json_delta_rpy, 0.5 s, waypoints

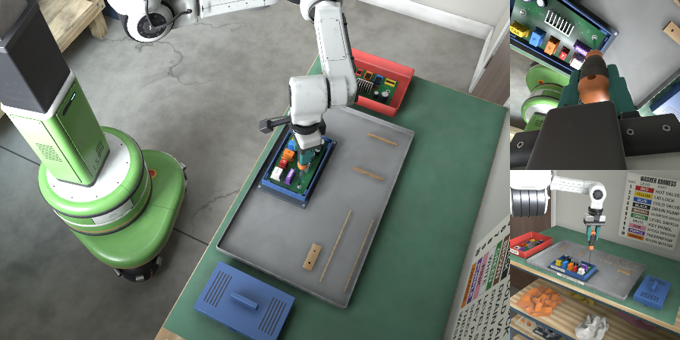R 728 -117 208, 4 3 -100, 52 -86 0, 31. Base. Camera 770 -750 1187, -13 49 -86, 97 24 -1

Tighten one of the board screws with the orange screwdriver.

{"arm": {"position": {"x": 2.3, "y": -1.8, "z": -1.5}, "rotation": {"roll": -0.1, "pitch": -0.4, "yaw": 38.5}, "grip": 0.00}, "base": {"forward": 0.2, "left": -0.2, "turn_left": 0.0}}
